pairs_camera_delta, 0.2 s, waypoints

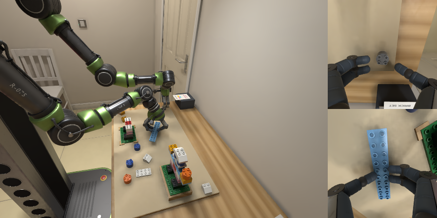R -50 123 836, -8 83 55, -98 -16 9, 21, tips 0 -19 129, 12 19 131, -12 19 130. L 3 -29 1052, -5 84 54, -19 -54 82, 48, tips 0 33 129, 12 -32 130, -12 -32 130. Base. Camera 601, 5 -84 -55

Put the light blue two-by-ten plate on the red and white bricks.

R: position x=-7 y=-8 z=-5 rotation rx=-0.3 ry=-0.7 rz=-0.8 grip=-15 thumb thumb_x=+0 thumb_y=+5 thumb_z=-2 index index_x=+0 index_y=-4 index_z=-1 middle middle_x=+0 middle_y=-3 middle_z=-2 | L: position x=+0 y=+0 z=+0 grip=+1 thumb thumb_x=+0 thumb_y=-1 thumb_z=+0 index index_x=+0 index_y=-1 index_z=+0 middle middle_x=+0 middle_y=+0 middle_z=+0 | base forward=+0 left=+0 turn_left=+0.0
